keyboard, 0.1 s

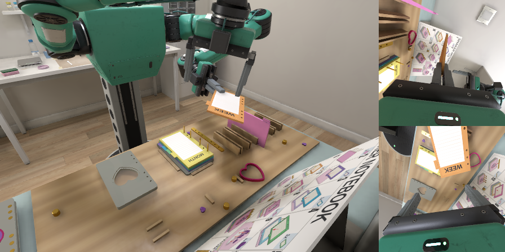R 52 167 432, -16 99 5, 93 17 -31, 110. L 95 260 591, 49 13 -86, 24 -97 -1, 4. Base. Camera 449, 0 55 84, 100 0 0

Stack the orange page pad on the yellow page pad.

L> a9 s7 e1 l1 x4
